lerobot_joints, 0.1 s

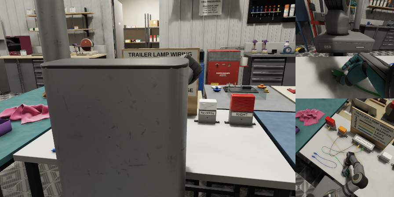R joints 30 60 51 104 148 -93 84, 296 17 18, -29 -57 -77, -89 46 0, 13, tips 13 21 104, 13 57 105, 6 37 62. Torso joints 513. Base. Camera -454 -105 463, 94 19 -29, 19 -98 -3
{"j1.pos": 29.6, "j2.pos": 60.3, "j3.pos": 50.7, "j4.pos": 104.1, "j5.pos": 147.9, "j6.pos": -93.4, "j7.pos": 83.5, "grip.pos": 16, "thumb_x.pos": 12.6, "thumb_y.pos": 20.9, "thumb_z.pos": 104.3, "index_x.pos": 13.0, "index_y.pos": 56.8, "index_z.pos": 105.4, "middle_x.pos": 5.5, "middle_y.pos": 36.7, "middle_z.pos": 62.2, "t1.pos": 513.3, "forward.pos": 0.0, "left.pos": 0.0, "turn_left.pos": 0.0}

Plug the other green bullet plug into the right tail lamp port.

{"j1.pos": 29.9, "j2.pos": 60.9, "j3.pos": 49.9, "j4.pos": 104.6, "j5.pos": 147.0, "j6.pos": -92.4, "j7.pos": 83.2, "grip.pos": 9, "thumb_x.pos": 12.5, "thumb_y.pos": 24.2, "thumb_z.pos": 104.3, "index_x.pos": 13.0, "index_y.pos": 51.8, "index_z.pos": 105.4, "middle_x.pos": 5.5, "middle_y.pos": 36.9, "middle_z.pos": 61.9, "t1.pos": 513.3, "forward.pos": 0.0, "left.pos": -0.2, "turn_left.pos": 0.0}
